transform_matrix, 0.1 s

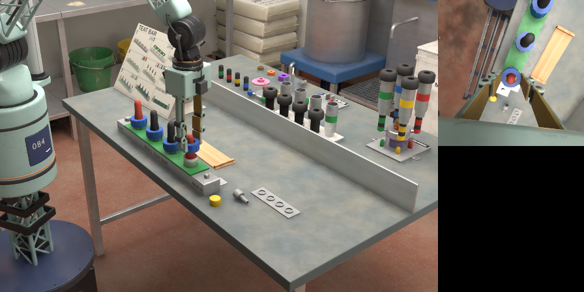R 753 -12 139, 0 0 -100, 25 97 0, 54. Base. Camera 1460 -1376 939, -36 80 -47, 91 41 0
matrix: -0.967 0.254 -0.004 0.753 0.254 0.967 -0.002 -0.012 0.003 -0.002 -1.000 0.139; gripper: 0.054
base: 0.000 0.000 0.000

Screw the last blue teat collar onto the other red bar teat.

matrix: -0.967 0.254 0.004 0.752 0.254 0.967 -0.002 -0.011 -0.004 -0.001 -1.000 0.114; gripper: 0.052
